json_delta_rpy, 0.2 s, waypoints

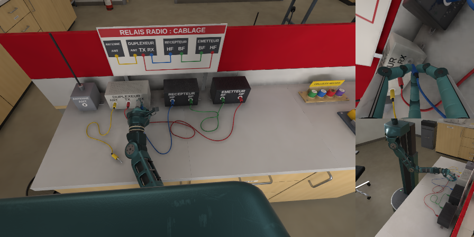R -98 622 45, 0 91 -41, 0 -41 -91, 9, tips 0 -15 151, 10 6 152, -9 5 151. Base. Head 86 52. Camera 35 75 653, 4 61 -79, 100 -7 0

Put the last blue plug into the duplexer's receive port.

{"arm": {"position": {"x": 0.1, "y": -0.3, "z": -1.0}, "rotation": {"roll": -0.1, "pitch": 0.0, "yaw": 0.0}, "grip": 0.13, "thumb": {"thumb_x": 0.0, "thumb_y": 24.4, "thumb_z": -14.1}, "index": {"index_x": -29.8, "index_y": -17.3, "index_z": -24.8}, "middle": {"middle_x": 28.5, "middle_y": -16.7, "middle_z": -24.6}}, "head": {"pan": -0.1, "tilt": 0.0}}
